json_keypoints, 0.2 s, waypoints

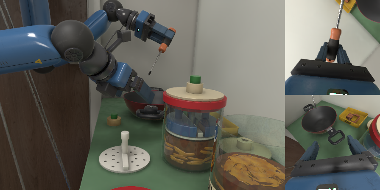R 363 -117 128, 63 52 -57, 63 -77 0, 94. L 527 66 279, 82 -40 -41, 12 82 -55, 33. Base. Camera 239 -651 252, 26 94 -23, 96 -26 3
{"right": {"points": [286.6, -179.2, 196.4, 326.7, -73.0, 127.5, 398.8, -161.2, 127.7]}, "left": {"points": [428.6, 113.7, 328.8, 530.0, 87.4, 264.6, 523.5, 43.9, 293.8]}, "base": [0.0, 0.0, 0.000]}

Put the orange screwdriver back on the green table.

{"right": {"points": [274.7, -181.4, 208.3, 314.8, -75.0, 139.6, 387.0, -163.3, 139.7]}, "left": {"points": [441.7, 121.2, 332.1, 538.7, 91.1, 267.3, 539.3, 74.6, 279.1]}, "base": [0.2, 0.0, 0.000]}
